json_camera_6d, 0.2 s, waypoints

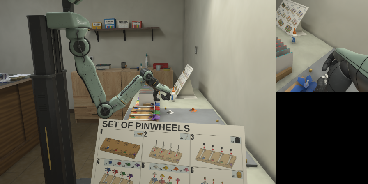R 166 63 1535, 0 87 49, 97 -13 22, 12, tips 22 34 129, 24 78 130, 8 53 89, -13 49 79. Base. Camera 498, -2 -97 -22
{"arm": {"position": [0.166, 0.063, 1.535], "rotation": [-0.256, -0.478, 0.840, 0.967, -0.126, 0.223], "gripper": 0.012, "thumb": [0.022, 0.034, 0.129], "index": [0.024, 0.078, 0.130], "middle": [0.008, 0.053, 0.089], "ring": [-0.013, 0.049, 0.079]}, "base": [0.000, 0.000, 0.000]}

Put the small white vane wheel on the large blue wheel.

{"arm": {"position": [0.204, 0.053, 1.532], "rotation": [-0.328, -0.438, 0.837, 0.945, -0.133, 0.300], "gripper": 0.013, "thumb": [0.022, 0.034, 0.129], "index": [0.024, 0.078, 0.130], "middle": [0.008, 0.053, 0.090], "ring": [-0.013, 0.048, 0.079]}, "base": [0.000, 0.000, 0.000]}
